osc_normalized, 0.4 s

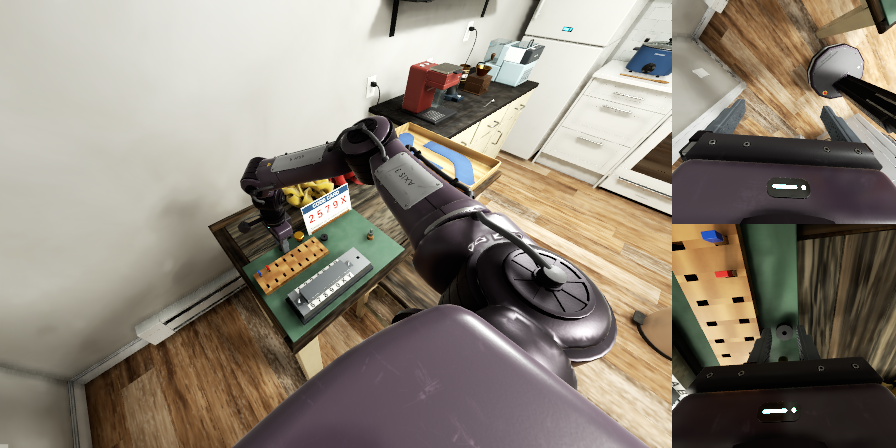R 585 -236 33, 0 0 -100, 100 -2 0, 35. L 468 276 366, 0 0 -100, -74 -67 0, 110. Base. Head -42 48. Camera 116 -52 661, 50 -45 -74, -67 -75 0

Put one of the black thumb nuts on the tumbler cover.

[0.002, -0.002, -0.047, 0.000, 0.000, 0.000, 0.99, 0.000, 0.000, 0.000, 0.000, 0.000, 0.000, -1.00, 0.000, 0.000, 0.000, 0.000, 0.000]
